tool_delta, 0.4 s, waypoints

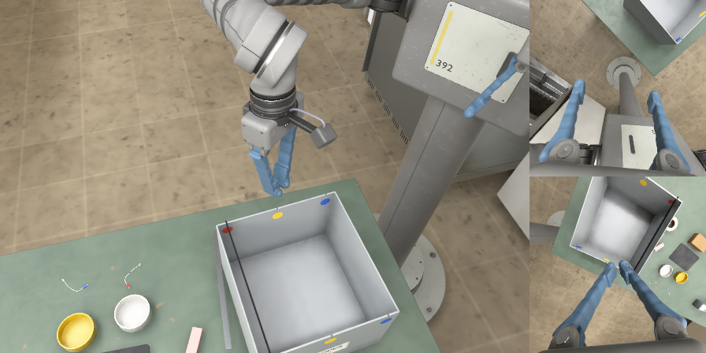R 25 589 429, 6 99 -13, -57 -7 -82, 7. L 389 492 461, 0 100 0, -75 0 67, 124. Camera 894, 1 80 60, 100 -1 0

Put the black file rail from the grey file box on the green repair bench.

R499602581496507568502 L500500500500500500500
